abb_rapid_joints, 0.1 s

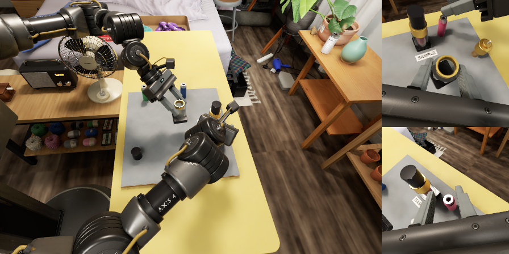R joints 71 -4 -52 49 -50 -26 -122, 740 120 131, 49 59 -64, 77 -64 0, 36. L joints 71 47 -63 116 -64 -27 -72, 598 200 146, 59 -40 -70, -57 -82 -1, 44. Torso joints 680. Base. Camera 552 -253 666, 12 57 -81, 99 -14 4
T_ROB_R: MoveAbsJ [70.8,-4.5,-51.5,48.8,-49.5,-26.5,-121.7], vmax, fine, tool0;
T_ROB_R: g_MoveTo 35.9;
T_ROB_L: MoveAbsJ [70.6,47.4,-62.9,115.6,-64.4,-26.8,-71.7], vmax, fine, tool0;
T_ROB_L: g_MoveTo 43.5;
Set_torso [679.5];
Set_base [0.0,0.0,0.0];

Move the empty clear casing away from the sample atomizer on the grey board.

T_ROB_R: MoveAbsJ [70.7,-4.4,-51.6,49.1,-49.5,-26.6,-121.6], vmax, fine, tool0;
T_ROB_L: MoveAbsJ [67.7,43.6,-66.7,122.0,-64.1,-35.2,-65.5], vmax, fine, tool0;
T_ROB_L: g_MoveTo 33.6;
Set_base [0.2,0.0,0.0];
